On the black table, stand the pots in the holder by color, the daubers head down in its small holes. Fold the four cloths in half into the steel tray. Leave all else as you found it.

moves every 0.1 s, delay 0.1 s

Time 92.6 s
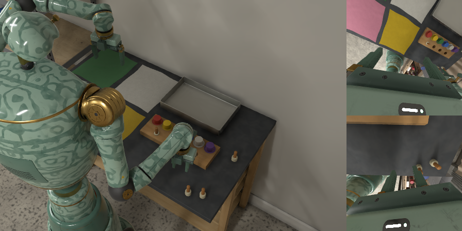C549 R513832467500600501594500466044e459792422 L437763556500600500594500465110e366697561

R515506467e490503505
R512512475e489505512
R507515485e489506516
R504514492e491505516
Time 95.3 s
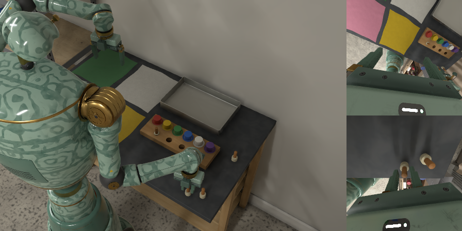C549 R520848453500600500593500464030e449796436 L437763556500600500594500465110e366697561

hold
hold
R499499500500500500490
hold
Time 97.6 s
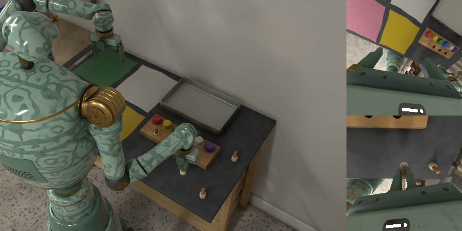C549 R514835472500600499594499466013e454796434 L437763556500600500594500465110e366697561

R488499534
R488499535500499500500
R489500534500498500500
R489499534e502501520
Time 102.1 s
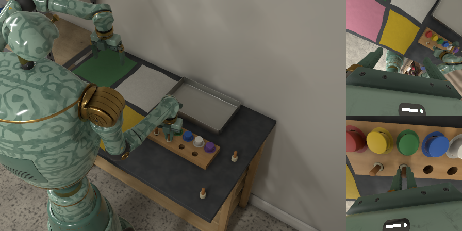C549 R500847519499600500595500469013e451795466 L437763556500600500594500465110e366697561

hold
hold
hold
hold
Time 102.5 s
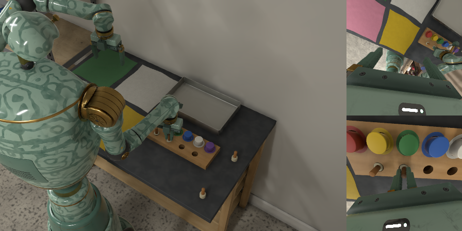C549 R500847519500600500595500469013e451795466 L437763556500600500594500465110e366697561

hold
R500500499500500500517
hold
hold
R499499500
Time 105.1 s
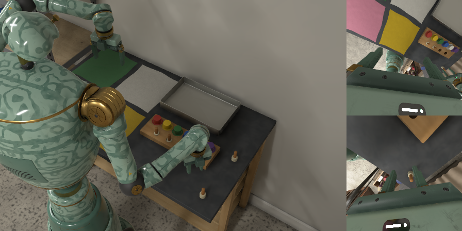C549 R528832464500600500594500535044e468792426 L437763556500600500594500465110e366697561

R515506470500490499500e497502504
R511511478499494499500e495504511
R507514487499497500500e495505516
R504514494e495505516
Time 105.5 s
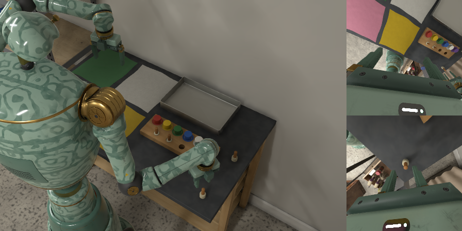C549 R534834451500600501588500548044e467793428 L438763556500600500594500465110e366697561

R501510498e496504511
hold
hold
hold
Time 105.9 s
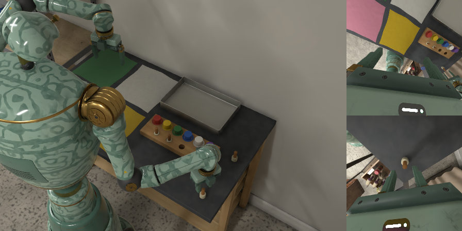C549 R535838449500600500587500549044e465794432 L437763556500600500594500465110e366697561

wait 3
R499500501
hold
hold
R500504500500500500497
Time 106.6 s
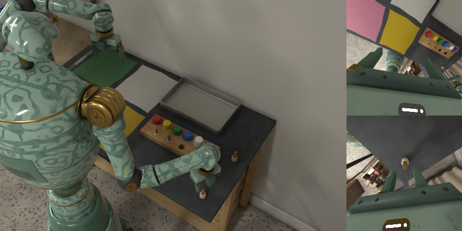C549 R535838449500600500587500549044e465794432 L437763556500600500594500465110e366697561

R501508501500500500491
R502513502e496503516
R502515502501500499496e495504522
R501515501e495503519
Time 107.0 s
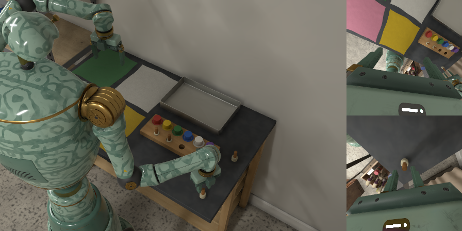C549 R535841450500600500587500549035e465795436 L437763556500600500594500465110e366697561

R500513500
R500510500
R499508500
R500504500
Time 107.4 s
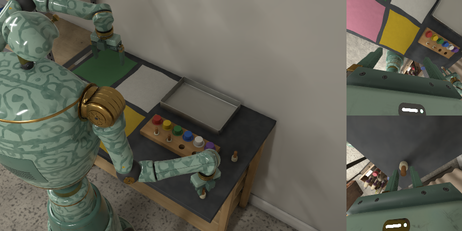C549 R536847450500600501587499549031e463796442 L437763556500600500594500465110e366697561

R500501500499500500497
hold
R500500499500500500500
R500500499501500500489
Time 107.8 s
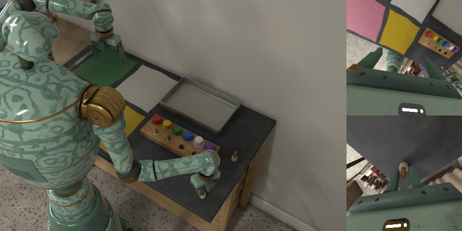C549 R536848450500600500587500549028e463796442 L437763556500600500594500465110e366697561

hold
R499499500
R499499500500500500490
hold
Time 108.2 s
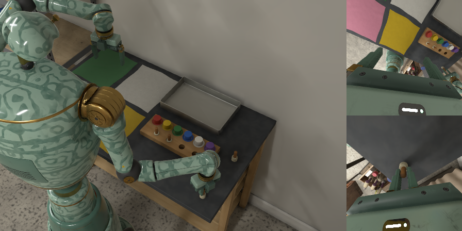C549 R536848450500600501587499549017e463796442 L437763556500600500594500465110e366697561

hold
hold
R500498500
R500495500
R500492500
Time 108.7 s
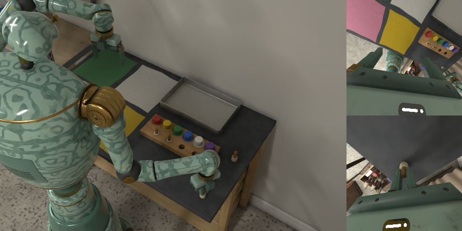C549 R536848450500600501587499549013e463796442 L437763556500600500594500465110e366697561

R500489500
R500482500
R499476501500501500500
R497475507500503500500
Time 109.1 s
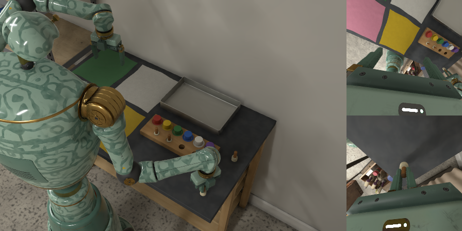C549 R536842450501600500587499549013e464796440 L438763556500600500594500465110e366697561

R494479517500505501500
R490488526499506501500
R488495532500508501500e496502512
R487499534500509500500e494503517
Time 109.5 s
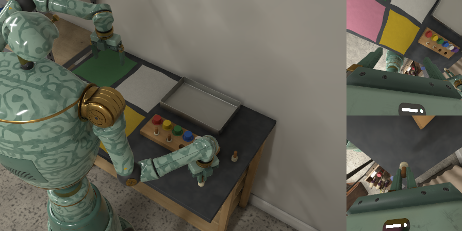C549 R533835458500600500591500542013e465795439 L438763556500600500594500465110e366697561

R487500534500509500500
R487500534500508500500
R487499534500509500500
R487499534500509500500
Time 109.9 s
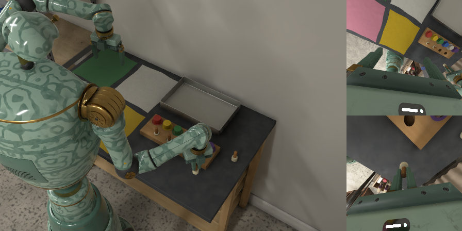C549 R528835473500600500595500530013e462797447 L437763556500600500594500465110e366697561

R487500534500509500500
R487500534500509500500e492499523
R487500534500508500500
R487499533500508500500
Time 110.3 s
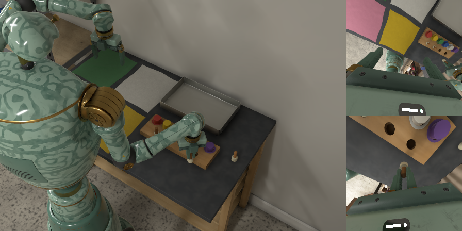C549 R523835487500600500599500517013e458797457 L437763556500600500594500465110e366697561

R487499534500509500500
R487499533500509500500
R488500531500508500500
R490502526500506500500e494495516
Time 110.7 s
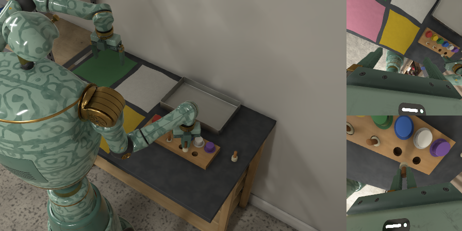C549 R517835501500600500600500504013e454795468 L437763556500600500594500465110e366697561

R492504520500505500500e498498507
R495506512e501500500
R497508506e501501497
Re500501497
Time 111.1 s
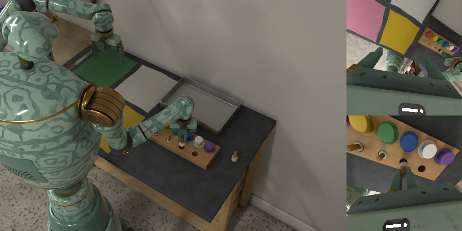C549 R515837508500600499600500499013e453794472 L437763556500600500594500465110e366697561

R499502500
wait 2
R500499500
hold
R500500500
R500502499
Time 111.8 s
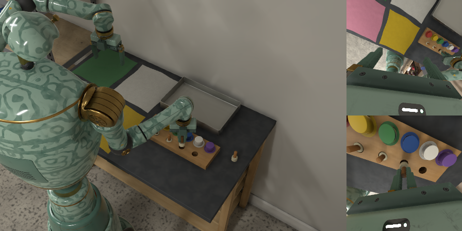C549 R514838509500600500600500499013e453794472 L437763556500600500594500465110e366697561

R500503499
R499503500
R499503500
R499504500
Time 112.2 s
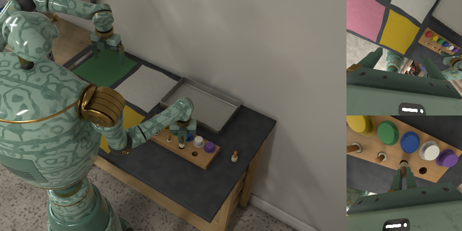C549 R514840509500600500600500499013e453794472 L437763556500600500594500465110e366697561

R500505500
R500505500
R500504499
R499505499
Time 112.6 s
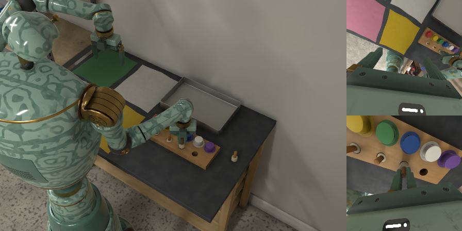C549 R514842509500600500600500499013e453794472 L437763556500600500594500465110e366697561

R499505500e501500497
R500505500e503501495
R500504499e504502494
R500505499e504502493
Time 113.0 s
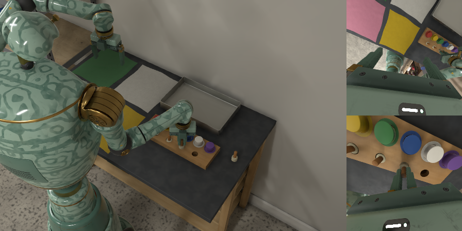C549 R514844509500600500600500499013e453794471 L437763556500600500594500465110e366697561

R500505499e503501495
R500505500e501500498
R500504500
R500504500
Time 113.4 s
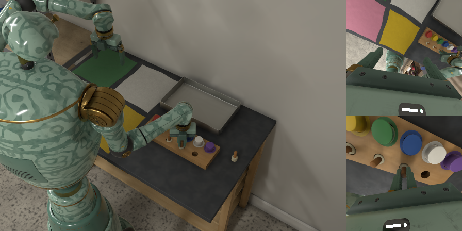C549 R514846509500600500600500499013e454794469 L437763556500600500594500465110e366697561

R499504500
R500500500
hold
hold
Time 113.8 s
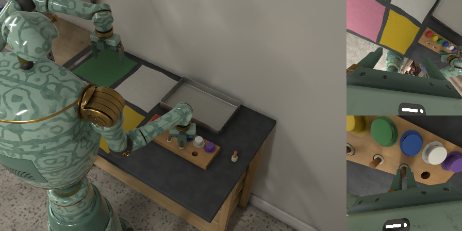C549 R514847509500600500600500499013e454794469 L437763556500600500594500465110e366697561

hold
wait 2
R499500499500500500517
hold
hold
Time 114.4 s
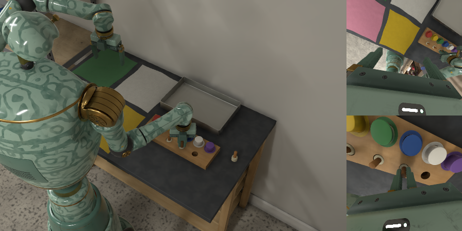C549 R515847509500600500600500499014e454794469 L437763556500600500594500465110e366697561

R500499500
hold
R500493500
R500485500
R500476500
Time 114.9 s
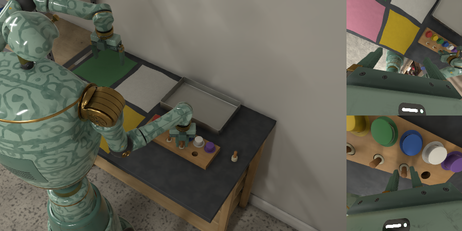C549 R514846509500600500600500499030e454794469 L438763556500600500594500465110e366697561

R501470500500500500503
R511471498500504500500
R523476495502509499500e523498499
R535485493503513499500e526496503
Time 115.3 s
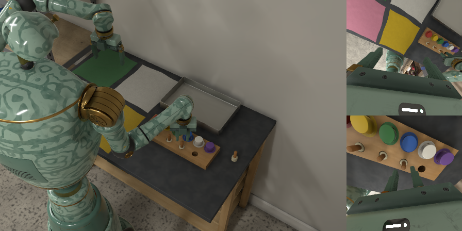C549 R516835508500600500600500497033e457794468 L437763556500600500594500465110e366697561

R542494491503515499504e525494509
R546498491504516499500e524492513
R546499491504516498500e524491513
R546499491504516498500e525489512
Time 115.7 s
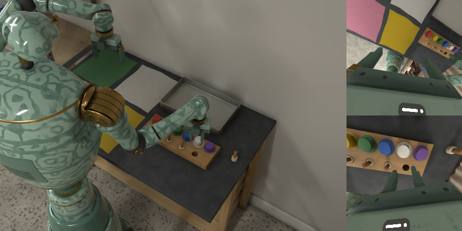C549 R532831505502600505597499476037e468792471 L438763556500600500594500465110e366697561

R547499490504517498505e527487512
R547499490504517497500e528486511
R546499490504516497500e529484509
R544500491504516498500e529483508
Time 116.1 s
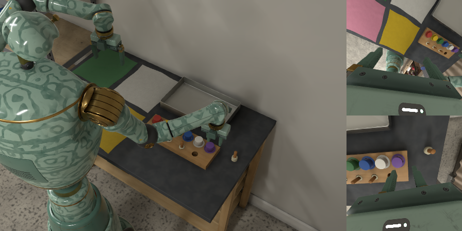C549 R552831501506599509589499454042e479787476 L438763556500600500594500465110e366697561

R542500491503516498500e528482506
R533505493502512498500
R524511495502507498503
R514515496
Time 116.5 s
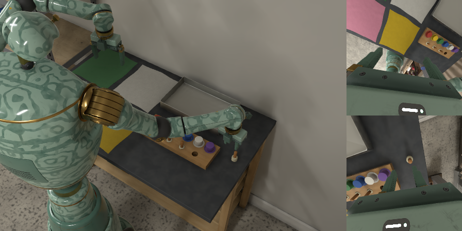C549 R568832497510599512577500437042e491779478 L438763556500600500594500465110e366697561

R508514498
R504509499
hold
hold
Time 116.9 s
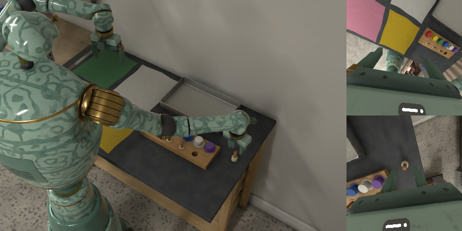C549 R573837496511599513576500435045e495777478 L438763556500600500594500465110e366697561

R499504499500500499496
R498509499500500499490
R498514498
R499515498499500500496
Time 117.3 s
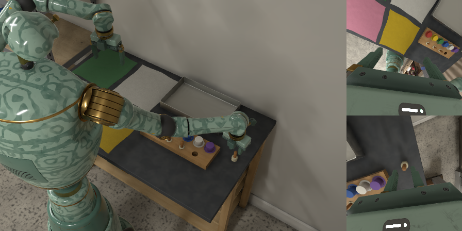C549 R572839496512598513576500435035e495777478 L437763556500600500594500465110e366697561

R499515499
R499513500500500500500
R499511500
R500507499
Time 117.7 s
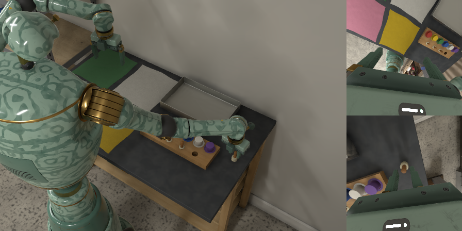C549 R572846496512599513576499435031e496777477 L438763556500600500594500465110e366697561

R500503499
R500501499500500500497
hold
R500499500500500500490
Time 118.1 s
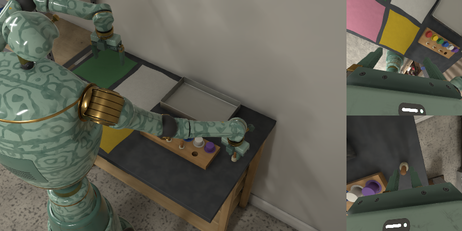C549 R572848496511599513576500435028e496776477 L438763556500600500594500465110e366697561

hold
hold
hold
R500500500500500500489
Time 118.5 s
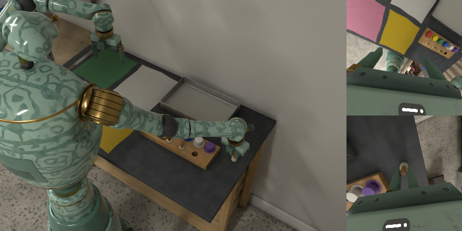C549 R572848496511599513576500435018e496776477 L438763556500600500594500465110e366697561

hold
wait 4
R500498499
R500495499
R499492500
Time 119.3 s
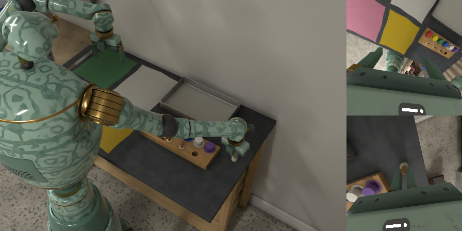C549 R572848496511599513576500435013e496776477 L437763556500600500594500465110e366697561

R499489500
R500481500
R499474500e495504499
R496469500
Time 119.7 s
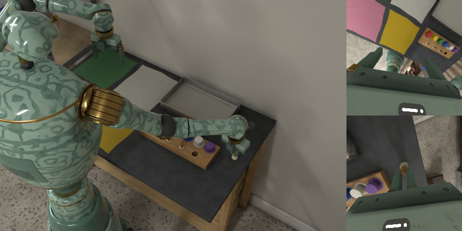C549 R572843495512599513576499435013e495777478 L437763556500600500594500465110e366697561

R491468500500499500500
R480478501500496500500
R468491502500494501500
R462499502500493501500e468520493
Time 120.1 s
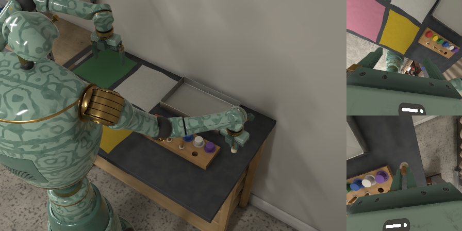C549 R568831496512598513577499436013e490781478 L438763556500600500594500465110e366697561

R461500502501493501500e468518491
R460501502501493501500e468516491
R460501502500493501500e468514492
R461501502500493501500e469513491
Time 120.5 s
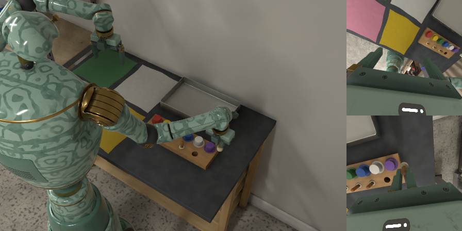C549 R552830497511598515583499444013e476788475 L438763556500600500594500465110e366697561

R461501502500493501500
R462502501500493501500
R466504501500493501500
R475510501
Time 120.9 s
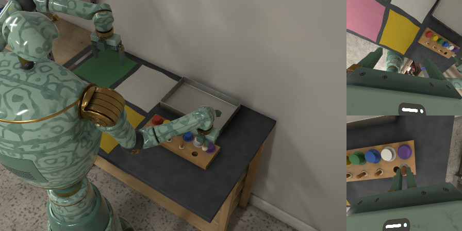C549 R537831498509598515588499453013e463793472 L437763556500600500594500465110e366697561

R484515501500498500500
R492516500
R496512500
R498506500
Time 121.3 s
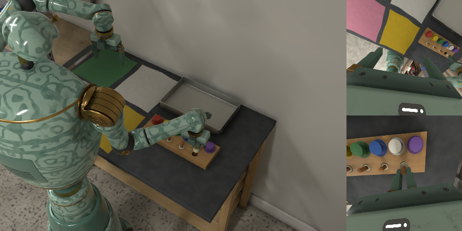C549 R529836498508598516590499456013e455794472 L437763556500600500594500465110e366697561

hold
hold
hold
R499501500
R499503500
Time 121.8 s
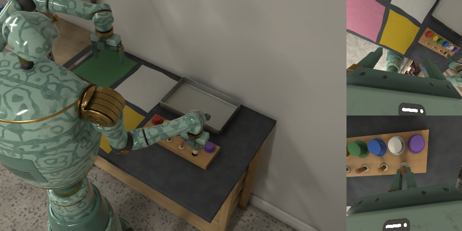C549 R529838498508598516590499456013e454793472 L437763556500600500594500465110e366697561

R499504500
R499503499
R499503499
R499504500e500500497
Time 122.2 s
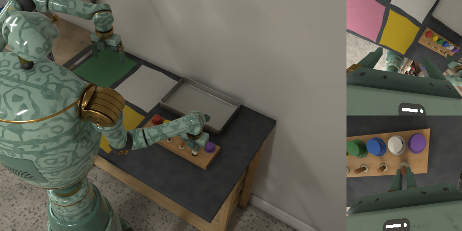C549 R528839498508598516590499456013e454793473 L437763556500600500594500465110e366697561

R499505500
R500505500
R500505500
R500505500
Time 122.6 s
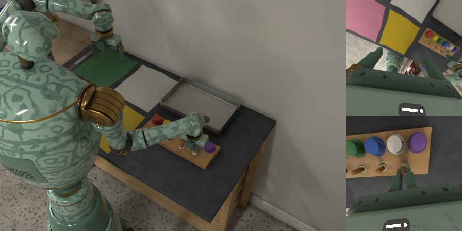C549 R528842498508598515590499456013e454793472 L437763556500600500594500465110e366697561

R500505500
R500505500
R500505500
R499505500
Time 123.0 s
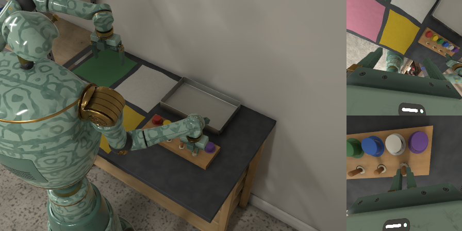C549 R528844498508598516590499456013e453793472 L437763556500600500594500465110e366697561

R500505500
R500505500
R500505499
R500505500
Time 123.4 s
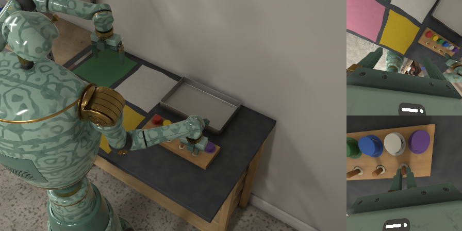C549 R528846498508598515590499456013e453793473 L437763556500600500594500465110e366697561

R500500500
hold
hold
hold
